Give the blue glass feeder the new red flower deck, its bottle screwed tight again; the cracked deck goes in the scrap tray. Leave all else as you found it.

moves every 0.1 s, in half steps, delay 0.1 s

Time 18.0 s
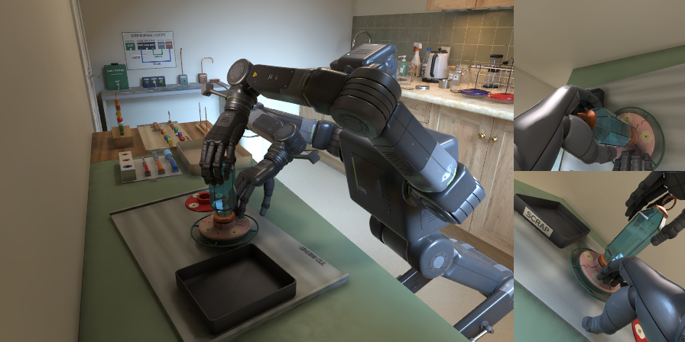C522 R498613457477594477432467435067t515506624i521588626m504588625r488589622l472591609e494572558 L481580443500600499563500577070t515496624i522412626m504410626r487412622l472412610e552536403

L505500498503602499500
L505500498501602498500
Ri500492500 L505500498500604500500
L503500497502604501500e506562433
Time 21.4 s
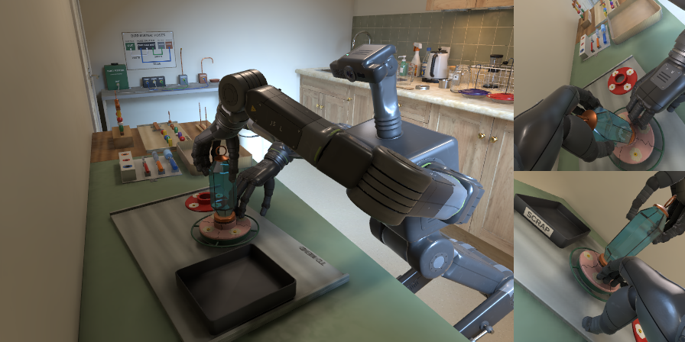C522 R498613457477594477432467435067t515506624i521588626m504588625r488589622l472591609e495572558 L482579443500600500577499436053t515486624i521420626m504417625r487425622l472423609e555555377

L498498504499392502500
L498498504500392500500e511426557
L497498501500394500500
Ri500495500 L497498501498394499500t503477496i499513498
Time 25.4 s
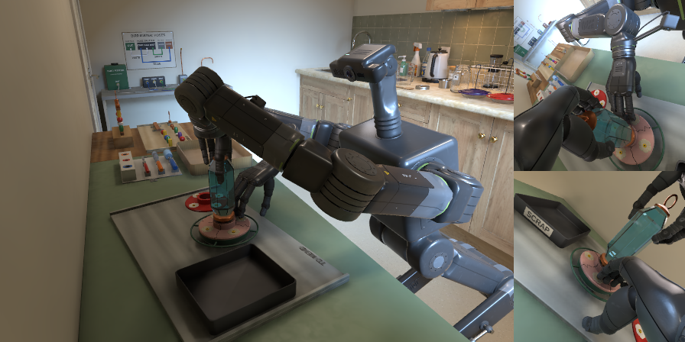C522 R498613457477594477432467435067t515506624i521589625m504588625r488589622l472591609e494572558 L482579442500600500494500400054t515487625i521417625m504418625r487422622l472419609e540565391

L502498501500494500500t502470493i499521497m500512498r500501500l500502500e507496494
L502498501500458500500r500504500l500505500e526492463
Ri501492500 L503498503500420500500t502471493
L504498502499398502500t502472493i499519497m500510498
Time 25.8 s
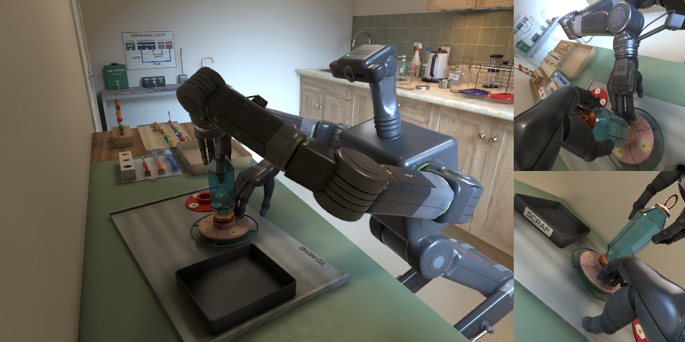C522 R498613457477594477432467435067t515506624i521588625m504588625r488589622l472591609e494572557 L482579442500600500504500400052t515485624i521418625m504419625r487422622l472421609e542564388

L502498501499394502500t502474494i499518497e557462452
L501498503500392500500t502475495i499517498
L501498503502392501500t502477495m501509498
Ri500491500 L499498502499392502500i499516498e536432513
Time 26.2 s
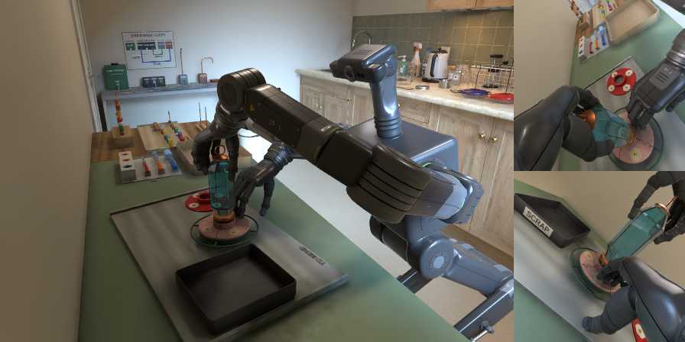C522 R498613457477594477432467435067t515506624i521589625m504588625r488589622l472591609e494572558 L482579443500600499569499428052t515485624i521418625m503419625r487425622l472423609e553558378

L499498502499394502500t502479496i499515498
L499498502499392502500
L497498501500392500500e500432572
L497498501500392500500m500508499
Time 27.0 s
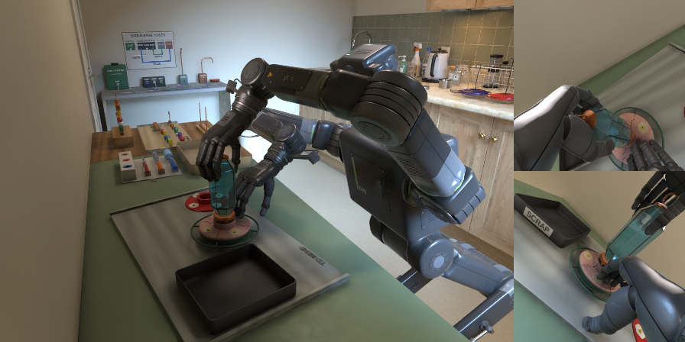C522 R498613457477594477432467435067t515506624i521588625m504588625r488589622l472591609e494572557 L481579443500600500577500564052t515485624i521418625m503419625r487425622l472423609e555534401

L501496498500396500500e448524589
L501498498498406499500
L501500498498416499500e470518587
L503496497500432500500e494496593
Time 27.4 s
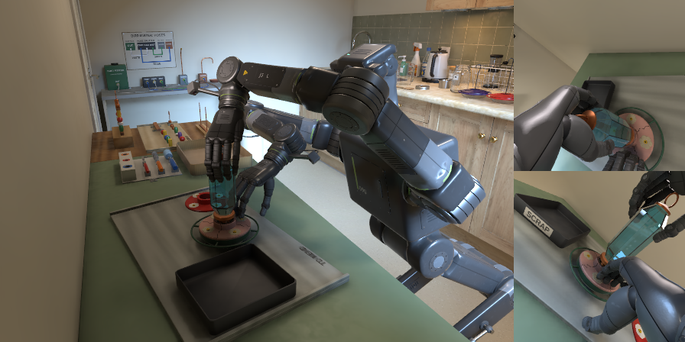C522 R498613457477594477432467435067t515506624i521588626m504588625r488589622l472591609e494572558 L481579443500600500515500599052t516485624i521418625m503419625r487425622l472423609e546537419

L503490499500460500500t501477496
L503488499e503498534
Ri499491500 L501490498500498500500
L503494499
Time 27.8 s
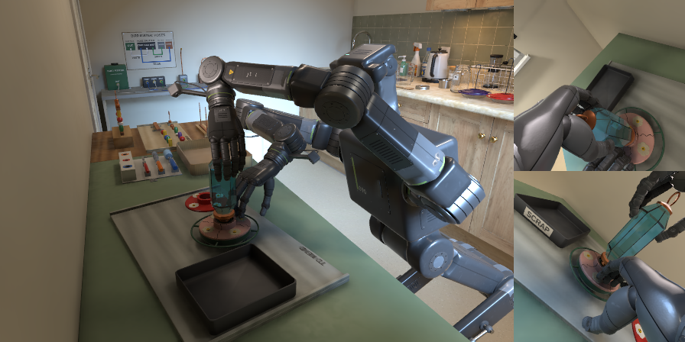C522 R498613457477594477432467435067t515506624i521588626m504588625r488589622l472591609e494573557 L481578443500600500483500599052t516485624i521418625m503419626r487425622l472423609e546536432

hold
hold
L503476497500508500500
R503506499i500492500 L504454495500516500500
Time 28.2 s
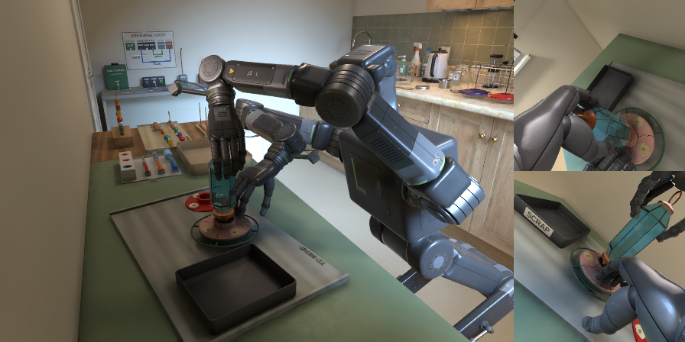C522 R498613457477594477432467435067t515506624i521588626m504588625r488589622l472591609e494573557 L481577443500600500483501599052t516485624i521418625m503419626r487425622l472423609e547536432

R503490499507502494500 L506444485500518500500
R501470498510504491500e507464494 L509450473500518500500
R498454495511504489500 L512466460500520500500e520480452
R496448490510504491500i500504500 L516480452502522501500e518484432
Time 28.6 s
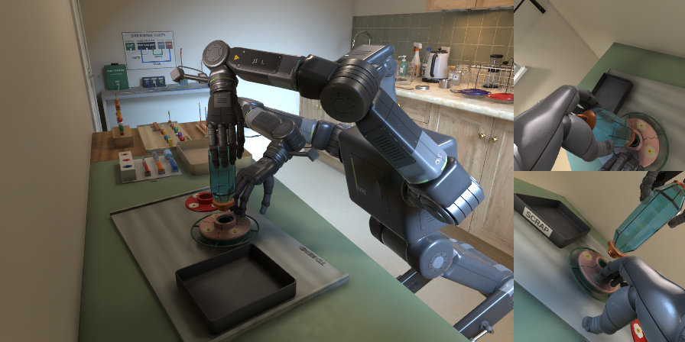C522 R497611457479596480430471434064t515506624i521581626m504588625r488589622l472591609e495570557 L481569440501600499495501600052t516485624i521418625m503419626r487425622l472423609e549533431

R485458479511504489500i500507500 L518490442502520501500e518492421
R474474470512504486500i500507500 L518492432500518500500
R462486462513504484500 L522490416500520500500
R457490458512504486500i500502500 L527486403500524500500
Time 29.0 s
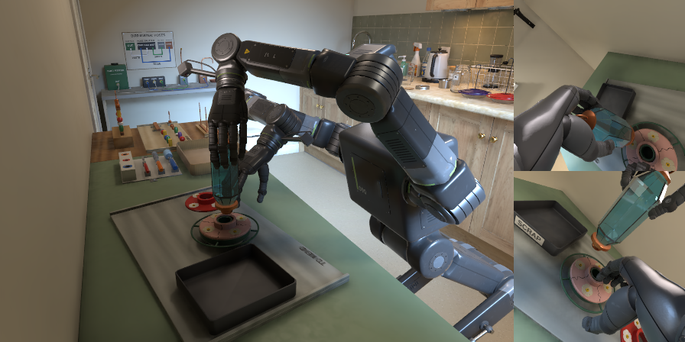C522 R494603453488599489426484435067t515506624i521587626m504588625r488589622l472591609e496562550 L484566427500600500511500599052t516485624i521418625m503419626r487425622l472423609e556529411

R459492457511504489500 L531486394500526500500
R464494461510506491500 L529486393500526500500t500477495i500516498m501508498
R470500468508504490500 L529486395500526500500
R473506476506504492500 L529486395500526500500
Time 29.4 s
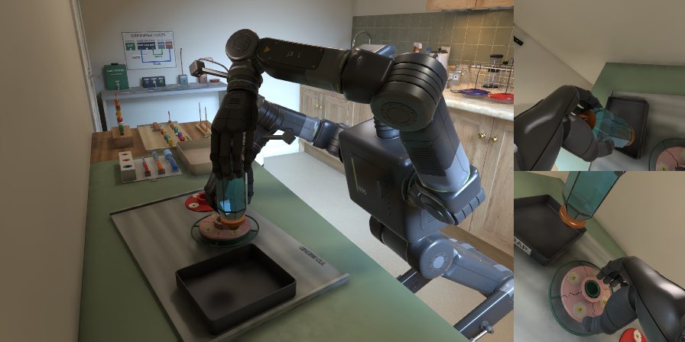C522 R486601446496600497423494436067t515506624i521588626m504588625r488589622l472591609e495562542 L489564408500600500526500597052t516485624i521418625m503419626r487425622l472423609e565529396

R483512484504502495500 L529486395500526500500
R492516492 L529486395500526500500e557524431
R496512498 L530486396499526502500e559526436
L530486398497526501500
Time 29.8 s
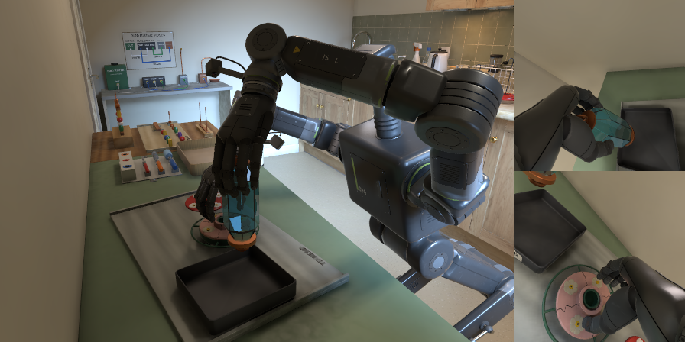C522 R482605442500600500422500437067t515506624i521588626m504588625r488589622l472591609e494563537 L495561384500600500546500589052t515485624i522418625m504419625r487425622l472423609e580535376

L526486400498526499500e537544442
L526486402500524500500t501478496i498515498
L523488414500520500500
L521488429500518500500
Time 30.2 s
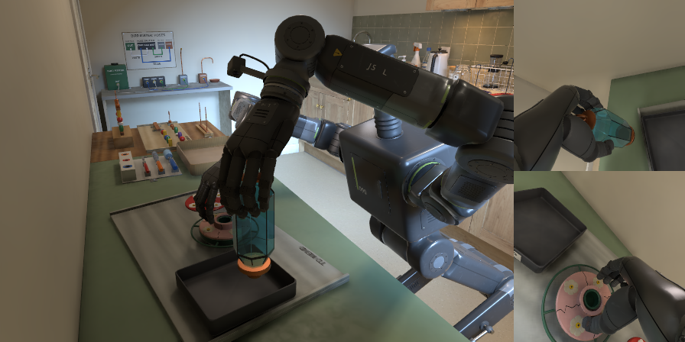C522 R482605442500600500422500437067t515506624i521588626m504588625r488589622l472591609e494563537 L501559363500600500561500579052t515485624i522418625m504419625r487425622l472423609e588543366

R503498503 L516488446498516499500
L513490458498512499500
L507494477
L503496493499502502500
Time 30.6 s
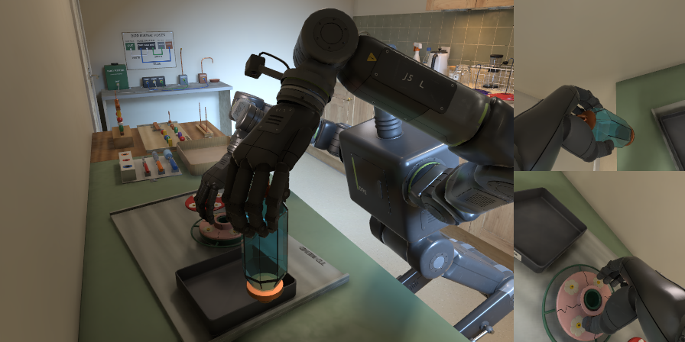C522 R482605442500600500422500437067t515506624i521588626m504588625r488589622l472591609e494563537 L503558353500600500568500573052t515485624i521418625m504419625r487425622l472423609e590545363

hold
hold
hold
hold
hold
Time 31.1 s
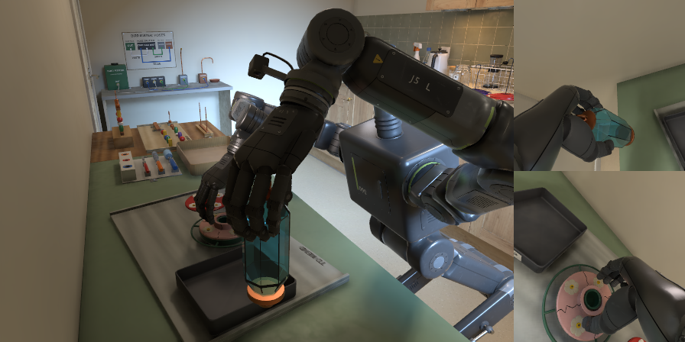C522 R482605442500600500422500437067t515506624i521588626m504588625r488589622l472591609e494563537 L504558351500600500569501573052t515485624i521418625m504419625r487425622l472423609e591546363

L501496507
R502498505
hold
hold
hold
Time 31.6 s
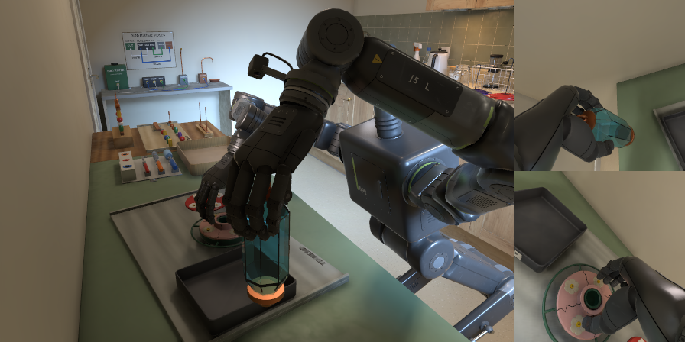C522 R482605442500600500422500437067t515506624i521588626m504588625r488589622l472591609e494563537 L504558352500600500569501573052t515485624i521418625m504419625r487425622l472423609e591546363

R499508502
R499516502t500502500i500498500m500497500r500497500l500497501 Lt502478496
R500520504t500508500i500493500m500492500r500492500l500492501 L501496503
R500514504t500512500i500489500m500488500r500488500l500489500
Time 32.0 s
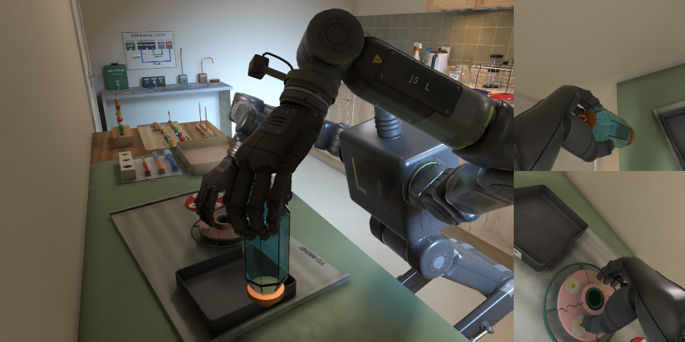C522 R482607442500600500422500437065t515506624i521587626m504586625r488588622l472589609e494564537 L504558352500600500569501573052t515485624i521418625m504419625r487425622l472423609e591546363

Rt500511500i500489500m500490500r500489500l500490499
Rt500503500i500495500m500495500r500495500l500498499
Rt500503500m500499500r500495500l500496500
Rt501516498i500493499m500496499
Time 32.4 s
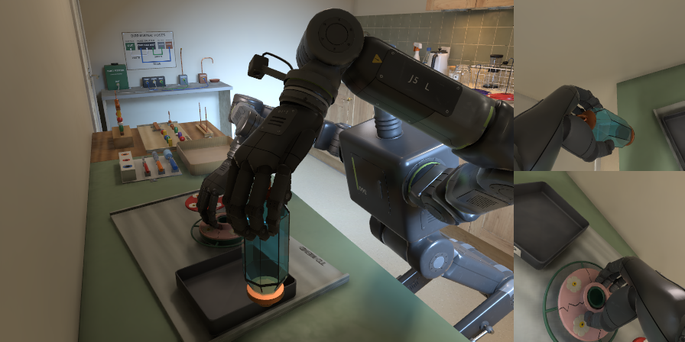C522 R482609442500600500422500437049t515514625i521578626m504578626r488577622l473579609e493565537 L504558352500600500569501573052t515485624i521418625m504419625r487425622l472423609e591546363

Rt502528494i500487498m500493498
Rt502530493i500485497m500491498
Rt501527494i499484497m500489498r500499500l500498500
R501486503t501522496i499485498r500497500l500497500
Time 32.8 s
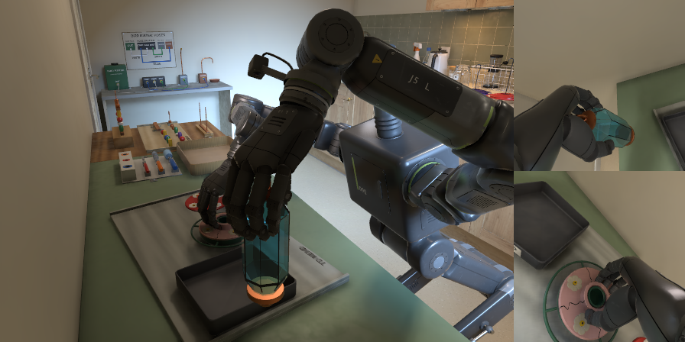C522 R482609442500600500422500437046t516517624i521578626m504579626r488573622l473575609e493565537 L504558352500600500569501573052t515485624i521418625m504419625r487425622l472423609e591546363

R501464503t501519496i499487498m501490498
R503446497t501517497i500489498m501492498
R506444485t500514498i500491499m501493499
R508460471t500513498i500492499
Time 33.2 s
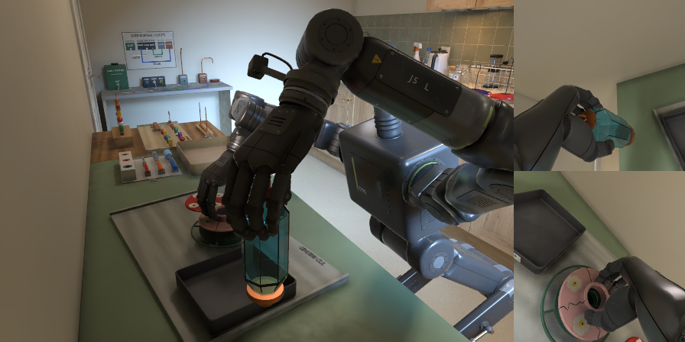C522 R482601441500600500422500437047t515516625i521577626m504578626r488571622l472573609e495561536 L504558352500600500569501573052t515485624i521418625m504419625r487425622l472423609e591546363

R509480458500496500500t500512498
R510492444500492500500t500511498i499493499
R513498427500492500500m500494498
R517502412500492500500
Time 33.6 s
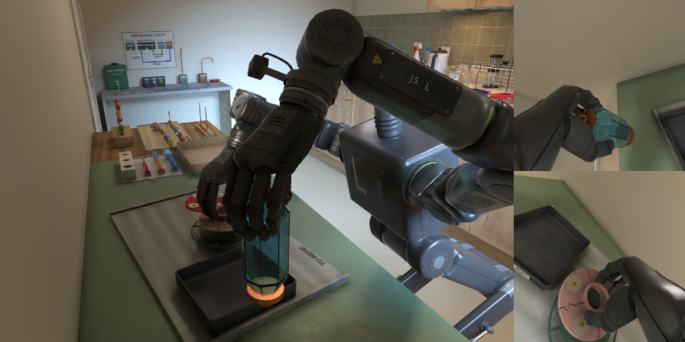C522 R484598431500600501425500434047t515515624i521577626m504577626r488571622l472573609e495560528 L504558352500600500569501573052t515485624i521418625m504419625r487425622l472423609e591546363

R519504397497490501500t500513498
R520502396497488501500t500515498i500493499
R519502397497488501500t500516498i500492499m501494499
R518502410499490502500
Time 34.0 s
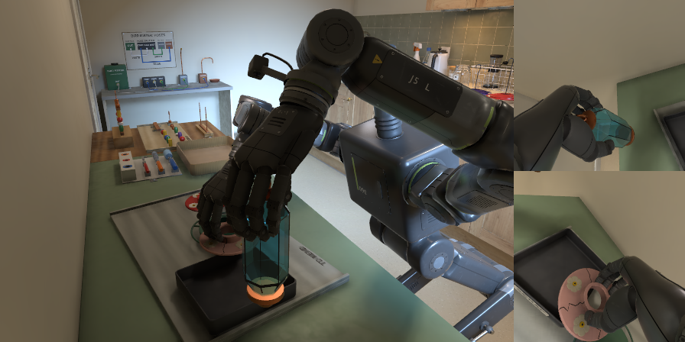C522 R488599408500600500430501428047t515515624i521577626m504577625r488571622l472573609e501562505 L504558351500600500569501573052t515485624i521418625m504419625r487425622l472423609e591546363

R514502424499492502500
R512508440497494501500
R508524454497496501500t501514498
R507540468
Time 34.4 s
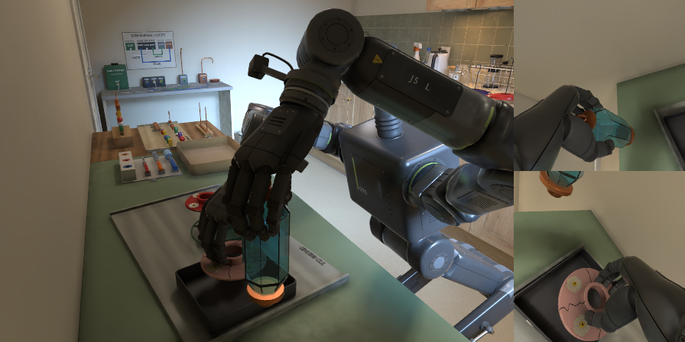C522 R490601395500600500433500425047t515515624i521577626m504578626r488571622l472573609e506564494 L504558351500600500569501573052t515485624i521418625m504419625r487425622l472423609e591546363

R504552486500498500500
R502550496
R501542503
R503524503i499493499
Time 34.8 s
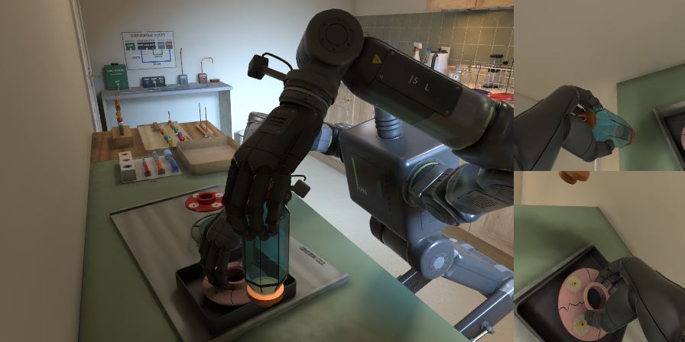C522 R491612392500600500434500425047t515515624i521577626m504578626r488571622l472573609e506569490 L503558352500600500569501573052t515485624i521418625m504419625r487425622l472423609e591546363

R502512505
R500504504t500507499i500496499m500497499
Rt499500500i501500500m500499500
R501494503t500499500i500501500m500501500r500501500l500501500
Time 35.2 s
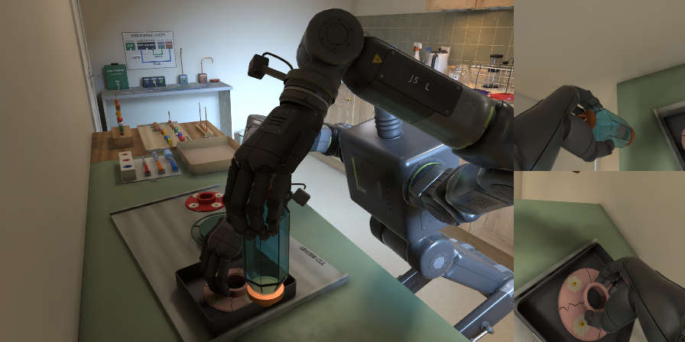C522 R491615392500600500434500425048t515515624i521577625m504578626r488571622l472573609e506571490 L504558352500600500569501573052t515485624i521418625m504419625r487425622l472423609e591546363

R501490503t500499500i500502500m500502500r500502500l500502500
Rt500499500i500502500m500503500r500503500l500503500
R503494503t500498500i500503500m500503500r500504500l500504500
Rt500492500i500508500m500508500r500512500l500513500
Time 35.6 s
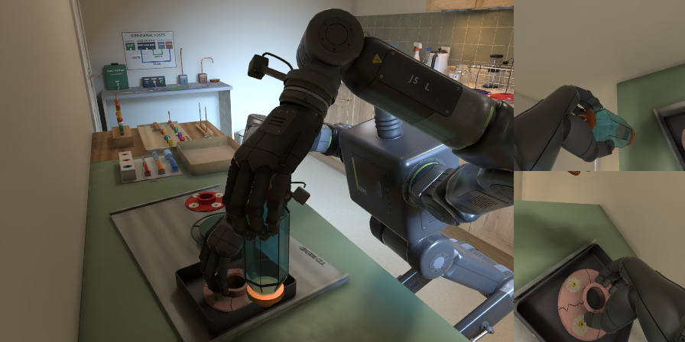C522 R491614392500600500434500425053t515513624i521580625m504581626r488573622l472576609e506571490 L504558352500600500569501573052t515485624i521418625m504419625r487425622l472423609e591546363

R501496503t500492500i500508500m500508500r500513500l500515499
Rr500513500l500512499
hold
R503486503
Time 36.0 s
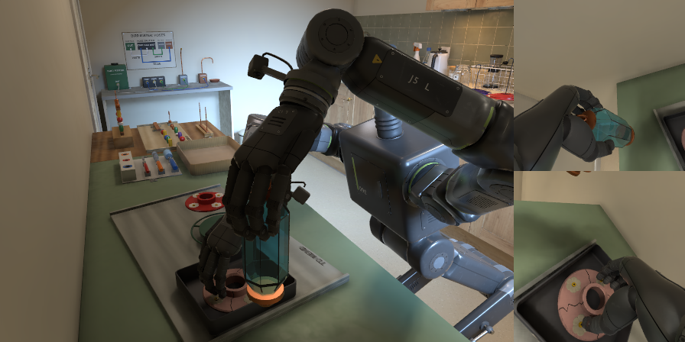C522 R491614392500600500434500425068t515505624i521588625m504588626r488587622l472590609e506570490 L504558352500600500569501573052t515485624i521418625m504419625r487425622l472423609e591546363

R503466503l500499500
R502446505l501500500
R500438511
R496444524500502500500t500501500l500501500
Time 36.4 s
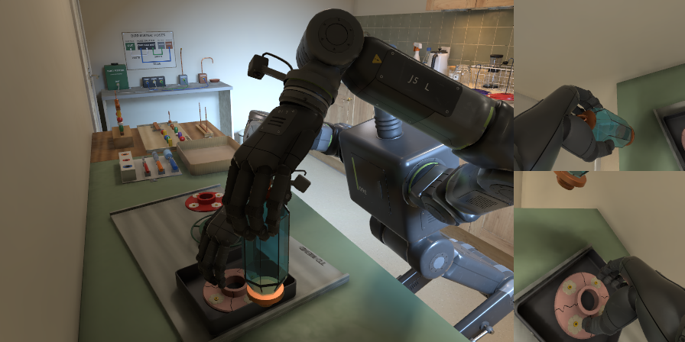C522 R491607392500600500434500425069t515505624i521588625m504589626r488589622l473591609e507568490 L504558352500600500569501573052t515485624i521418625m504419625r487425622l472423609e591546363

R489464541500504500500
R487482553500506500500
R485494561500506500500
R483498571500508500500
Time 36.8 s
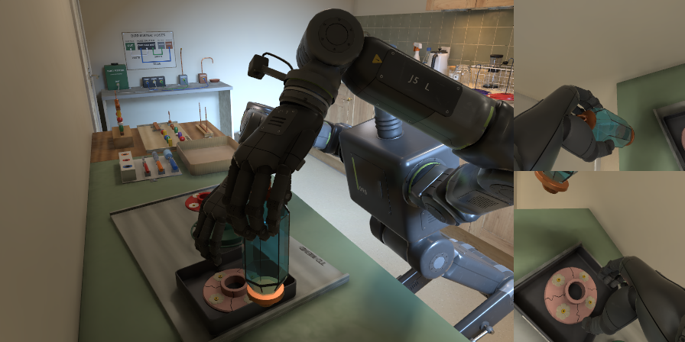C522 R488600400500600500432500427068t515505624i521588625m504589626r488589622l472591609e505564496 L504558352500600500569501573052t515485624i521418625m504419625r487425622l472423609e591546363

R479498587500510500500
R475498602500510500500
R474498610500510500500
R473498612501512498500
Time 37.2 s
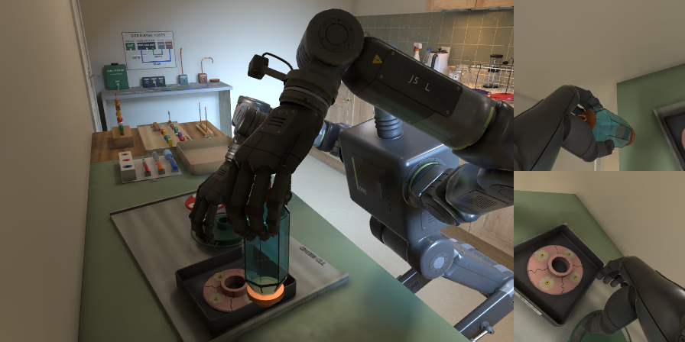C522 R484601418499600500427499431068t515505624i521588625m504589626r488589622l472591609e498562512 L504558352500600500569500573052t515485624i521418625m504419625r487425622l472423609e591546363

R472498610501512498500
R471500611500512500500e492498598
R474500610500510500500
R474500610503510499500
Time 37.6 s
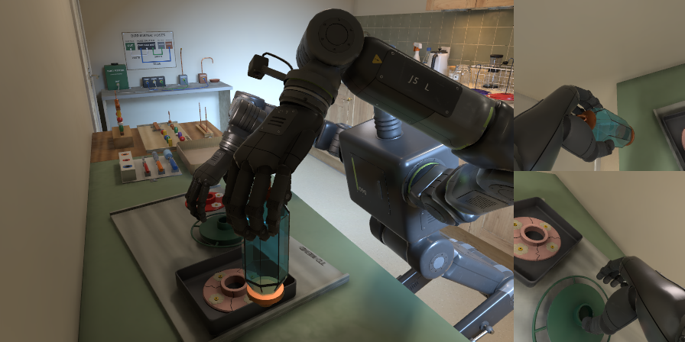C522 R478601440499600499422499438068t515505624i521588625m504589626r488589622l472591609e494562533 L504558352500600500569500573052t516485624i521418625m504419625r487425622l472423609e591546363

R472496610503510499500 L503492503500500500500
R472498608500512500500
R472500608500512500500 L501496503
R475500602500510500500
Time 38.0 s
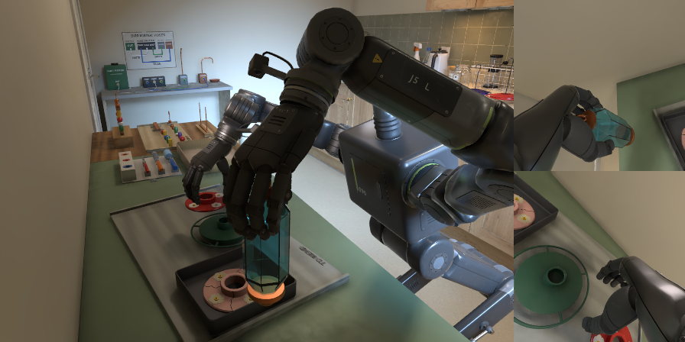C522 R472601462500600499417499444068t515505624i521588625m504589626r488589622l472591609e496564553 L504558352500600500569500573052t516485624i521418625m504419625r487425622l472423609e591546363

R478500590501508498500
R481500577501508498500
R483504571502510501500e522510552
R485516563502508501500e520510545
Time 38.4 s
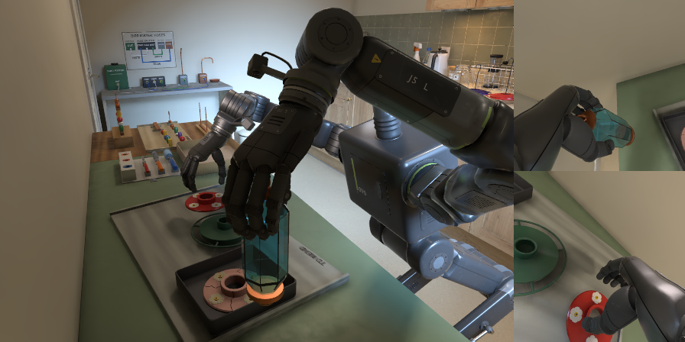C522 R466602481500600500413500450068t515505624i521588625m504589626r488589622l472591609e501569571 L503558352500600500569500573052t516485624i521418625m504419625r487425622l472423609e591546363

R488532549
R492544534
R497542518
R501532507
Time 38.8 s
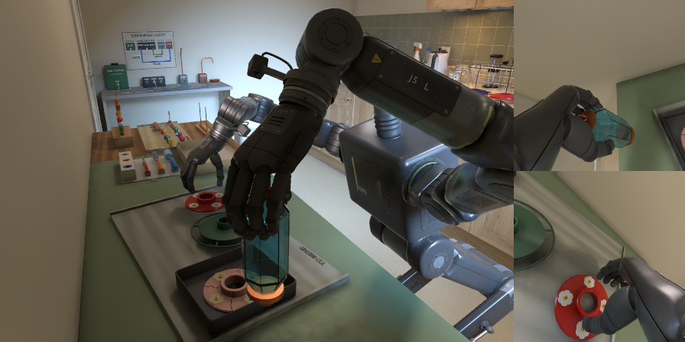C522 R464610488500600500413500452068t515505624i521588625m504589626r488589622l472591609e503573577 L503558352500600500569500573052t516485624i521418625m504419625r487425622l472423609e591546363

hold
R502502501
hold
hold
R502508501
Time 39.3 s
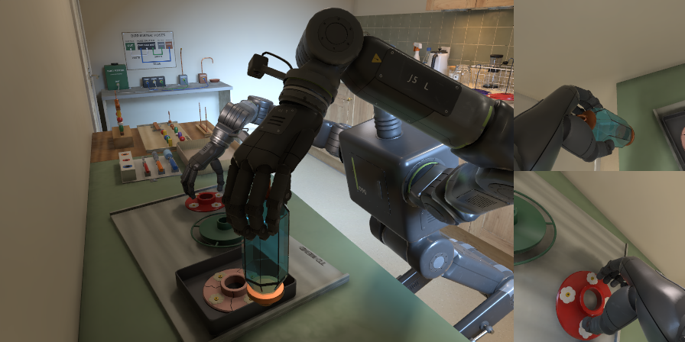C522 R464612489500600500413500452068t515505624i521588625m504589626r488589622l472591609e503574578 L503558352500600500569500573052t516485624i521418625m504419625r487425622l472423609e591546363

R504516502t500503500i500497500m500497500r500498500l500497501
R503520503t500508500i500492500m500492500r500492500l500492501
R501514503t500512500i500488500m500488500r500488500l500488500 Lt501478496i498515498m502508499
R501508503t500501500i500499500m500499500r500493500l500494500
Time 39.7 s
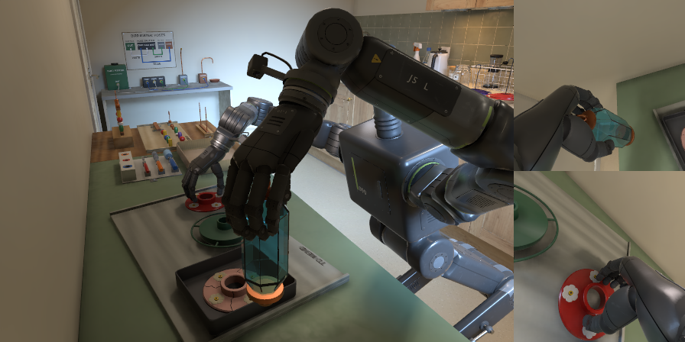C522 R465615489500600500413500452058t515510624i521583625m504584626r488584622l472585610e503575578 L503558352500600500569500573052t516485624i521418625m504419625r487425622l472423609e591546363

Rt500509499i499496499m500498499r500494500l500496499
Rt501519497i499491499m500496499l500498500
Rt502532493i499483498m500490498r500497500l500497500
Ri500483497r500498500
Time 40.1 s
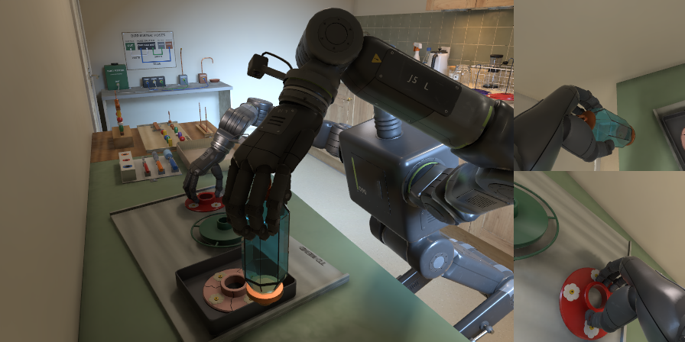C522 R465616489500600500413500452047t515517624i521580625m504580625r488576622l472578609e503576578 L504558352500600500569500573052t515485624i521418625m505419626r487425622l472423609e591546363

Rt503529493i500481497m500490498r500497500l500497500
Rt503526494r500497500l500497500
R502486501t502523494i499483497
R502464501t502521496i499485498m501492499
R503440499t502519496i499487498
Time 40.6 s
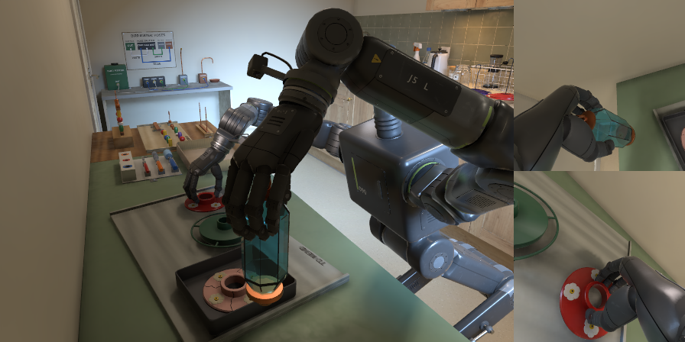C522 R465615489500600500413500452046t515518624i522579625m504579625r488573622l472575609e503575578 L503558352500600500569500573052t515485624i520418625m505419626r487425622l472423609e591546363

R504426495t501518497m501493499
R510430480t501516497i499488498 L504496502
R516446461500498500500t501515498i499489499m500494499
R520468446500494500500e482474454
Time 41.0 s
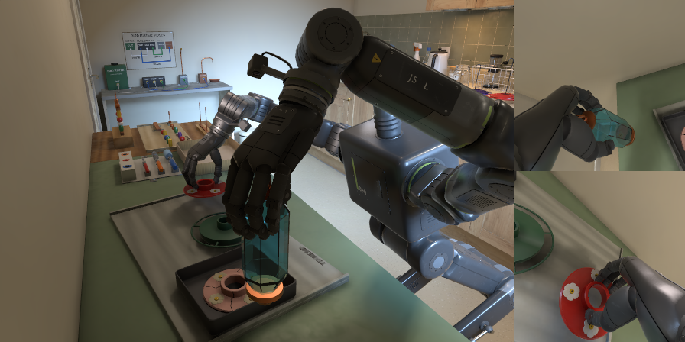C522 R465603487500600500412500452047t515517624i522579625m504579626r488573622l472575609e503570575 L504558352500600500569500573052t515485624i520418625m505419626r487425622l472423609e591546363

R524484438500492500500t501515498e485474448
R528494427500492500500i499490499m500495499
R534500414500490500500
R537498405497490501500t501514498
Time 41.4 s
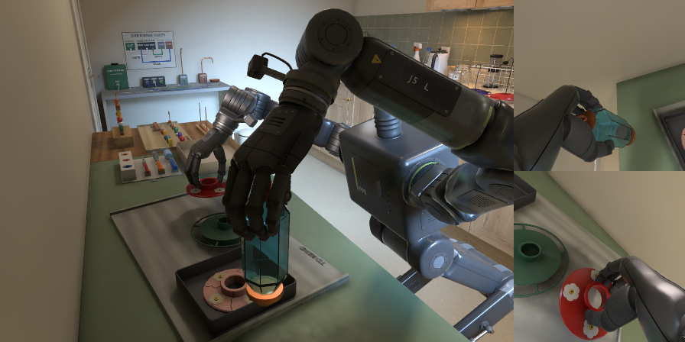C522 R470599474500600501415501448047t515516625i521579626m504579626r488573622l472575609e499565565 L504558352500600500569500573052t515485624i520418625m505419626r487425622l472423609e591546363

R539498401497490501500
R536498409499490502500
R533498421500490500500
R526500437500492500500
